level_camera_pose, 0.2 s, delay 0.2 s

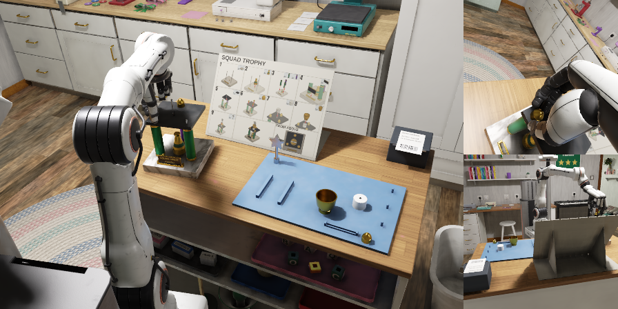R -283 674 1145, 0 100 0, -33 0 94, 25, tips 21 44 177, 34 91 178, 9 90 178, -14 57 93, -30 55 85. Base. Camera 1650, -3 59 80, 100 5 0
R429669536500600500467500594025t500500500i500500500m500500500r500500500l500500500 B500500500

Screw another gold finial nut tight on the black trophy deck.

R429669536500600500470500595013t500504500i500493500m500495500l500501499
